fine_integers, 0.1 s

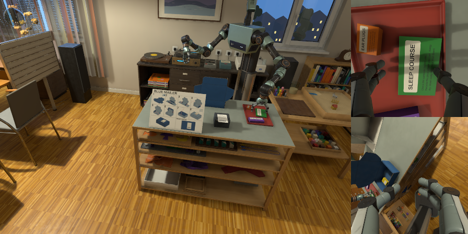R 601 -200 1095, 17 49 -85, 1 -87 -50, 38, tips 0 -28 145, 12 27 146, -12 27 147. L 302 564 831, -14 -10 -99, -68 74 2, 101, tips 0 59 145, 12 -59 147, -12 -59 147. Base. Camera 1778 1537 1754, -44 -72 -54, -86 50 3
60134,-19980,109537,-26089,524,-2219,3779,0,-2824,14548,1151,2661,14648,-1152,2669,14667,30201,56416,83076,10835,-27731,611,10132,0,5935,14510,1152,-5907,14686,-1151,-5909,14679,0,0,0

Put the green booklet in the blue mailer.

60166,-19800,109592,-26100,524,-2215,3760,0,-2830,14545,1152,2590,14632,-1152,2688,14666,29970,56470,82391,10849,-27745,976,10285,0,6115,14529,1151,-5949,14670,-1152,-5942,14674,7,-10,2
